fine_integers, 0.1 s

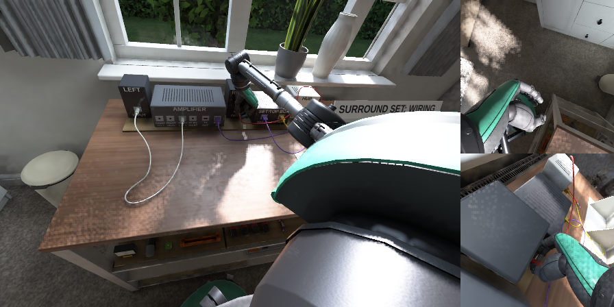R 515 -586 62, 17 20 -96, -52 -81 -26, 10, tips 15 36 124, 23 61 125, 6 61 125, -10 42 58, -22 41 52. L 467 314 220, 32 -58 -75, 26 -70 66, 22, tips 15 -28 125, 24 -65 126, 6 -65 126, -10 -40 66, -21 -39 59. Base. Head -46 40. Camera 131 -61 497, 42 -55 -72, -71 -70 12
51458,-58575,6172,-27740,8223,-1617,989,1484,3594,12362,2340,6092,12525,611,6075,12502,-963,4195,5761,-2166,4134,5232,46678,31396,21987,23891,4758,2751,2229,1489,-2819,12453,2398,-6547,12561,645,-6550,12576,-1022,-4014,6608,-2118,-3943,5904,0,0,0,-8014,6996

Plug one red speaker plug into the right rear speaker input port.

51617,-58720,6133,-27740,8228,-1615,0,1508,4054,12238,2274,5834,12407,570,5825,12428,-974,4140,5766,-2138,4136,5224,46675,31400,21987,23891,4758,2751,2257,1454,-2735,12469,2399,-6592,12569,642,-6540,12574,-1027,-4036,6563,-2162,-3950,5874,18,3,0,-8010,6996
